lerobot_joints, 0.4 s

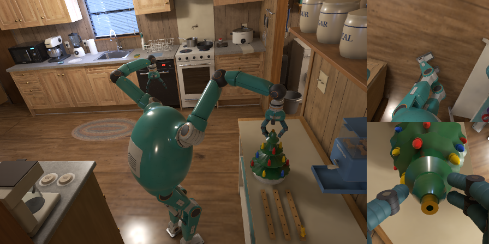R joints 154 21 112 97 47 83 -20, 383 -477 279, 0 0 -100, -55 84 0, 41, tips 0 -30 145, 12 29 146, -12 29 146. L joints 75 146 -54 111 -52 93 -32, 237 525 270, 0 0 -100, 89 -46 0, 126, tips 0 75 145, 12 -74 147, -12 -74 147. Torso joints 435. Base. Camera -457 -1080 1000, 41 74 -53, 83 -55 -12
{"right_j1.pos": 154.5, "right_j2.pos": 20.7, "right_j3.pos": 111.9, "right_j4.pos": 97.4, "right_j5.pos": 47.0, "right_j6.pos": 83.1, "right_j7.pos": -20.2, "right_grip.pos": 33, "right_thumb_x.pos": 0.0, "right_thumb_y.pos": -29.6, "right_thumb_z.pos": 145.0, "right_index_x.pos": 11.5, "right_index_y.pos": 28.7, "right_index_z.pos": 146.3, "right_middle_x.pos": -11.5, "right_middle_y.pos": 29.1, "right_middle_z.pos": 146.4, "left_j1.pos": 75.4, "left_j2.pos": 146.1, "left_j3.pos": -54.1, "left_j4.pos": 110.9, "left_j5.pos": -52.0, "left_j6.pos": 92.7, "left_j7.pos": -32.4, "left_grip.pos": 100, "left_thumb_x.pos": 0.0, "left_thumb_y.pos": 75.1, "left_thumb_z.pos": 145.4, "left_index_x.pos": 11.5, "left_index_y.pos": -74.0, "left_index_z.pos": 146.6, "left_middle_x.pos": -11.5, "left_middle_y.pos": -74.0, "left_middle_z.pos": 146.6, "t1.pos": 434.7, "forward.pos": 0.0, "left.pos": 0.0, "turn_left.pos": 0.0}

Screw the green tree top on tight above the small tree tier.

{"right_j1.pos": 154.4, "right_j2.pos": 20.6, "right_j3.pos": 112.2, "right_j4.pos": 97.3, "right_j5.pos": 46.8, "right_j6.pos": 83.0, "right_j7.pos": -68.8, "right_grip.pos": 33, "right_thumb_x.pos": 0.0, "right_thumb_y.pos": -29.0, "right_thumb_z.pos": 145.0, "right_index_x.pos": 11.5, "right_index_y.pos": 28.9, "right_index_z.pos": 146.2, "right_middle_x.pos": -11.5, "right_middle_y.pos": 28.9, "right_middle_z.pos": 146.3, "left_j1.pos": 75.3, "left_j2.pos": 146.0, "left_j3.pos": -54.1, "left_j4.pos": 111.0, "left_j5.pos": -52.1, "left_j6.pos": 92.6, "left_j7.pos": -32.3, "left_grip.pos": 100, "left_thumb_x.pos": 0.0, "left_thumb_y.pos": 75.1, "left_thumb_z.pos": 145.4, "left_index_x.pos": 11.5, "left_index_y.pos": -74.0, "left_index_z.pos": 146.6, "left_middle_x.pos": -11.5, "left_middle_y.pos": -74.0, "left_middle_z.pos": 146.6, "t1.pos": 435.4, "forward.pos": 0.0, "left.pos": 0.1, "turn_left.pos": 0.0}
